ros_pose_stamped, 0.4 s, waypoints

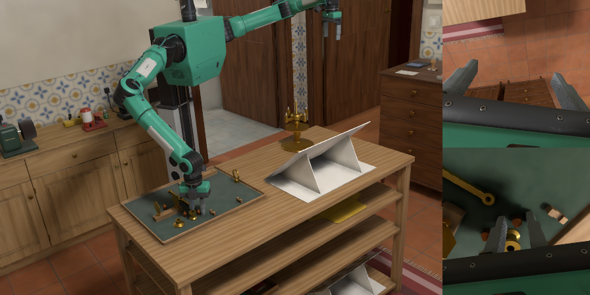R 494 -646 20, 1 0 -100, 92 40 1, 30. L 623 418 484, 0 0 -100, -77 64 1, 110. Base. Camera 1444 -1738 902, -54 74 -40, 83 55 -10
right_pose: {position: {x: 0.4941, y: -0.6463, z: 0.0204}, orientation: {x: 0.547, y: 0.837, z: 0.002, w: 0.003}}
right_gripper: {position: 0.0295}
left_pose: {position: {x: 0.6228, y: 0.4177, z: 0.4840}, orientation: {x: 0.423, y: -0.906, z: -0.002, w: 0.001}}
left_gripper: {position: 0.1100}
base: {forward: 0.0000, left: 0.0000, turn_left: 0.000}

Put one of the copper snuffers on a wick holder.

right_pose: {position: {x: 0.4942, y: -0.6461, z: 0.0205}, orientation: {x: 0.547, y: 0.837, z: 0.004, w: 0.003}}
right_gripper: {position: 0.0000}
left_pose: {position: {x: 0.6232, y: 0.4176, z: 0.4838}, orientation: {x: 0.423, y: -0.906, z: -0.002, w: 0.002}}
base: {forward: 0.0000, left: 0.0001, turn_left: 0.000}
